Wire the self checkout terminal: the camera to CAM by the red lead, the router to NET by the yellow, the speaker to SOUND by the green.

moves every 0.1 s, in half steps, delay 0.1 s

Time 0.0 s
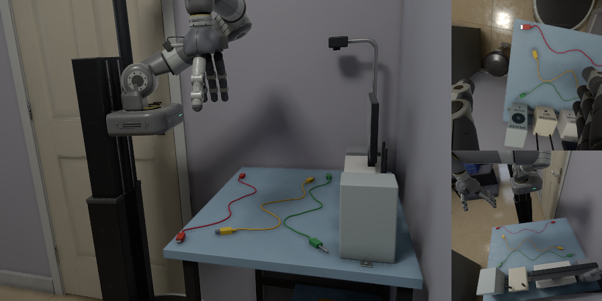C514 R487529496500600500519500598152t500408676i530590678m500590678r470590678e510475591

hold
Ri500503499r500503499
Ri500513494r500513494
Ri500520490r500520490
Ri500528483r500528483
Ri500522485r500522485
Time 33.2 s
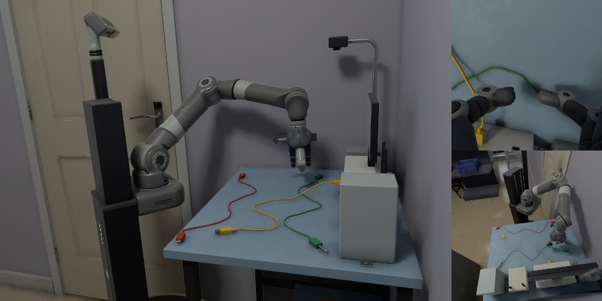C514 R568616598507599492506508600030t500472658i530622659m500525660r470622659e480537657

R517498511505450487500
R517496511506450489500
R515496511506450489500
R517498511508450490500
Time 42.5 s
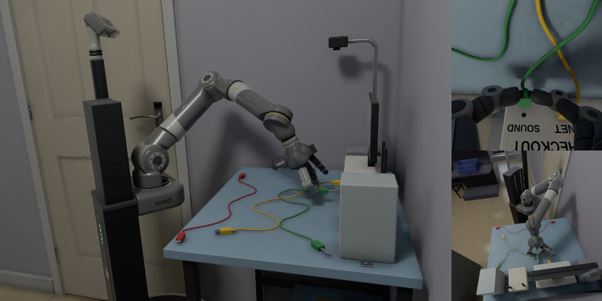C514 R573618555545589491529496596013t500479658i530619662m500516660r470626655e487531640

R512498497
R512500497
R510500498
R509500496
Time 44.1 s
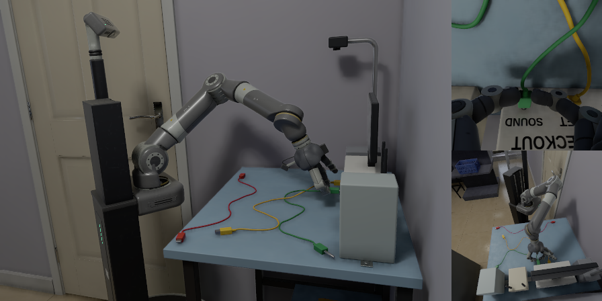C514 R581618553545589492528495596013t500479658i530619662m500516660r470626655e492534634

R520502496
R521502493
R521500493
R522500495
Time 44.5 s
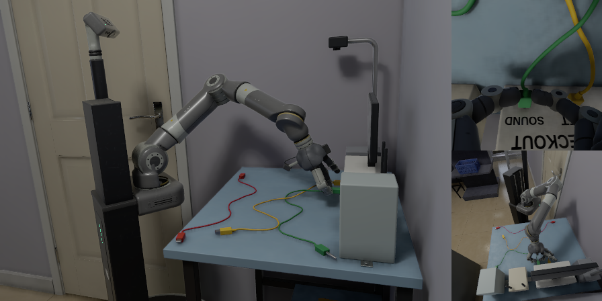C514 R584618552545589492528495596013t500479658i530619662m500516660r470626655e493535633

R521500493
hold
R513500495500500498500
Ri500498502
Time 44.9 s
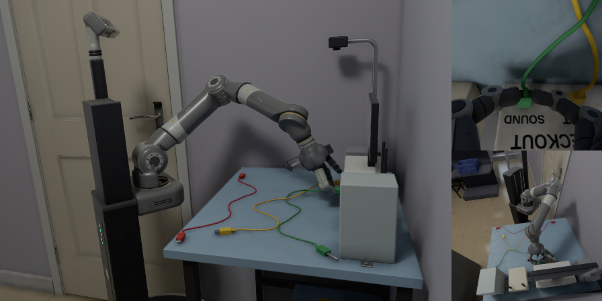C514 R585618552545589492528495596013t500479658i530619662m500516660r470626655e494535633

hold
Ri500500501
Ri500503497
Rt500511494i500503497m500482490
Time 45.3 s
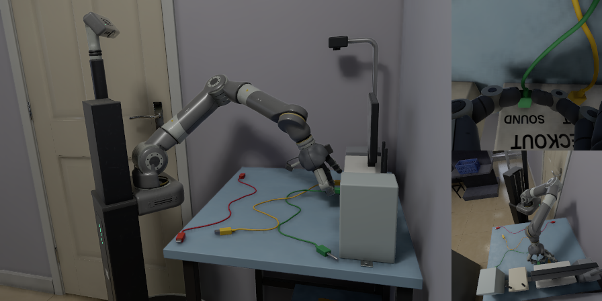C514 R585618552545589492528495596013t500479658i530618663m500516660r470626655e494535633

R508500498t500503499i500501499m500494498
R502500500t500499500i500501499m500501500
Rt500497500m500502500
R500494500t500496500m500504500
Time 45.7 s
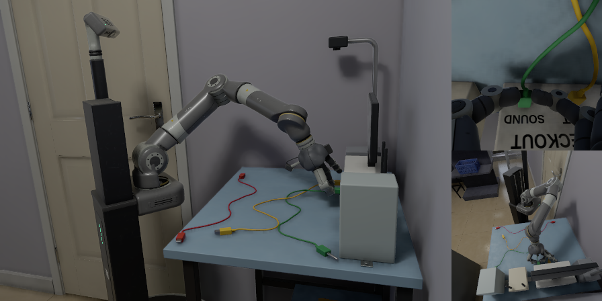C514 R584618552546589492528494596014t500479658i530616665m500516660r470626655e493535633

R496474501t500495500m500506500
R484454510500496500500t500495500i500506495m500507500r500499501
R456452534500482500500t500498500i500505496m500504500
R435464559500466502500i500505496e439450521
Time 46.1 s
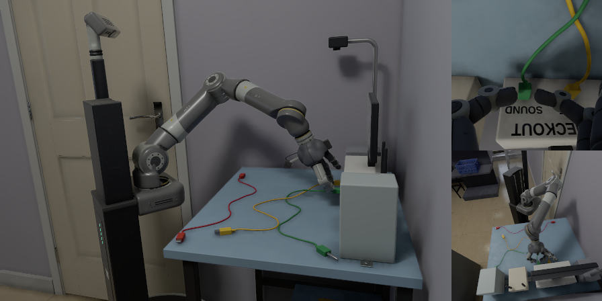C514 R580610555546588495522495597026t500474658i530617664m500523660r470625656e487529635

R422480576500454502500t500501500i500505496e431448521
R418496583500450502500i500505496e426448516
R416500586500448502500i500505496e424450510
R415502588500446502500i500504496e426454506
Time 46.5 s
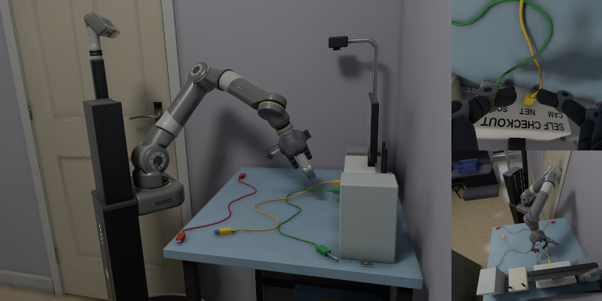C514 R565608571545589509490495599026t500474658i530621660m500524660r470625656e471518639

R415504588500446502500e427460503
R416508586500448502500e429466501
R417510588500448502500e433470500
R417510588500448502500e435476502
